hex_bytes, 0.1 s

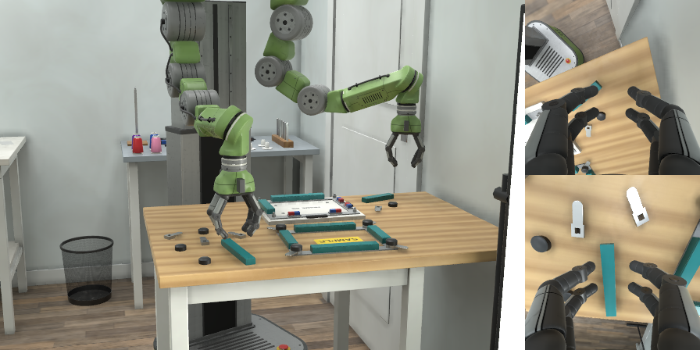R -66 460 1559, 0 100 1, 92 0 38, 48, tips 18 -32 147, 18 32 147, -18 32 147, -18 -32 147. L 444 393 2079, 0 100 0, 98 0 -18, 41, tips 19 29 147, 18 -28 147, -18 -28 146, -18 29 146. Base. Camera 509, 0 20 98, 100 0 0

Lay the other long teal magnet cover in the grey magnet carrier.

7F27F28528008008009E5800800800800800800800800800800800800800800800800800800AA8800800800800800800800800800800800800800800800
